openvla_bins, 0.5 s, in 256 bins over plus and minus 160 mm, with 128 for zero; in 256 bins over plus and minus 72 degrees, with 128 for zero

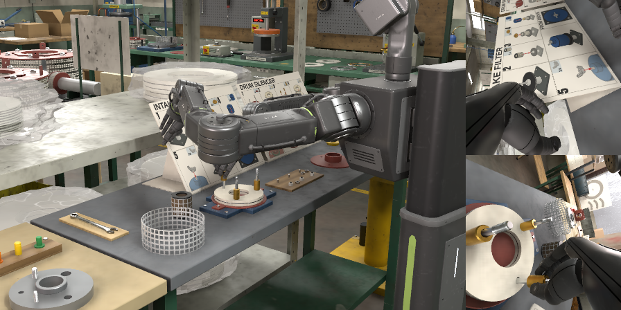R -21 54 1731, -42 82 38, -31 26 -92, 11, tips 13 27 104, 17 49 105, 3 50 105, -10 45 103, -23 46 91. L -188 -44 1699, -55 77 32, -16 27 -95, 36, tips 13 -15 104, 18 -64 106, 3 -64 105, -10 -64 102, -23 -66 92. Base. Camera 614, 1 -96 -28

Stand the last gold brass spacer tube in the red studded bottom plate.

127 139 131 128 128 128 0 127 127 129 128 129 129 128 130 128 128 128 128 128 128 128 128 128 128 128 128 128 114 128 128 128 128 128 128 128 128 128 128 128 128 128 128 128 128 128 128
